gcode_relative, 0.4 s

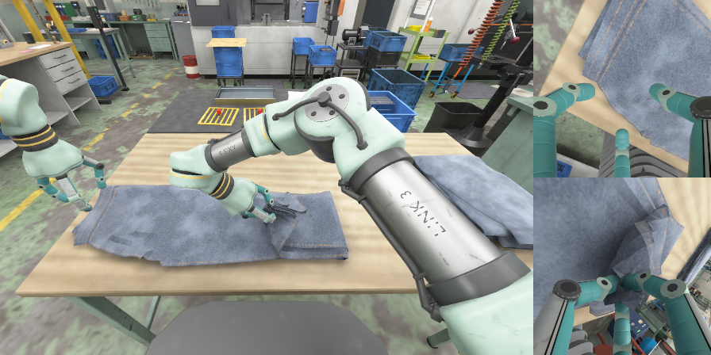R 468 -3 77, 14 -65 -74, -5 -76 65, 6, tips 0 -11 143, 10 4 143, -11 6 144. L 471 451 139, 0 0 -100, 92 -38 0, 70, tips 0 43 147, 37 -21 147, -37 -21 147. Base. Head 0 41. Camera 110 4 519, 75 0 -66, 0 -100 0

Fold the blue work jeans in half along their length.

T1 G91 G1 X0.1 Y2.4 Z-3.3 A0.0 B0.2 C-0.3 S9.2
T2 G91 G1 X0.0 Y0.0 Z0.0 A0.0 B0.0 C0.0 S70.2
